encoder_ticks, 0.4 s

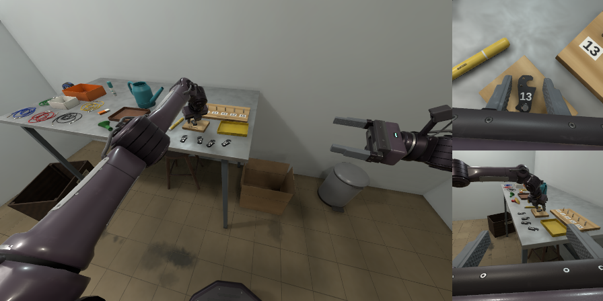R joints 9 62 20 105 -62 42 -129, 498 -269 205, 39 92 -8, 92 -38 13, 110. L joints 89 1 -53 6 -46 -51 -84, 815 238 31, 49 32 -81, 55 -83 0, 44. Torso joints 615. Camera 139 5 452, 73 7 -68, 9 -100 0
2153,2751,2279,3245,1338,2529,576,110,3062,2054,1441,2112,1525,1466,1087,44,615

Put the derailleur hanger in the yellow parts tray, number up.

2153,2751,2279,3245,1338,2529,576,110,3063,2050,1456,2105,1540,1455,1067,0,615
